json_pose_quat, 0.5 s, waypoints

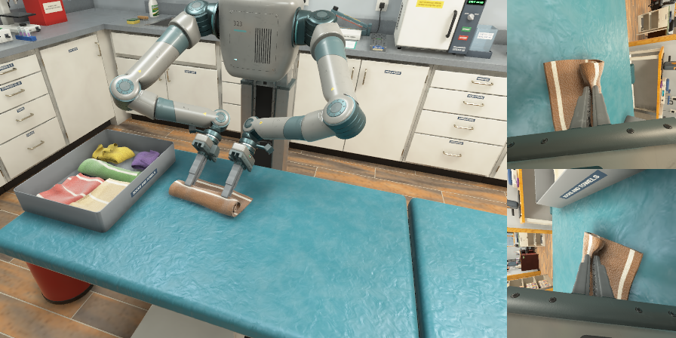R 543 -79 35, 80 -10 -59, -58 8 -81, 6. L 558 64 35, 80 -11 -59, 59 -8 81, 5. Base. Camera 1352 409 724, -79 -25 -56, -32 95 3
{"right": {"position": [0.543, -0.079, 0.035], "rotation": [0.300, -0.587, 0.669, -0.342], "gripper": 0.006}, "left": {"position": [0.558, 0.064, 0.035], "rotation": [0.341, 0.673, 0.586, 0.297], "gripper": 0.005}, "base": [0.000, 0.000, 0.000]}

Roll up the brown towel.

{"right": {"position": [0.539, -0.079, 0.029], "rotation": [0.314, -0.580, 0.663, -0.355]}, "left": {"position": [0.553, 0.064, 0.030], "rotation": [0.356, 0.662, 0.581, 0.313], "gripper": 0.006}}
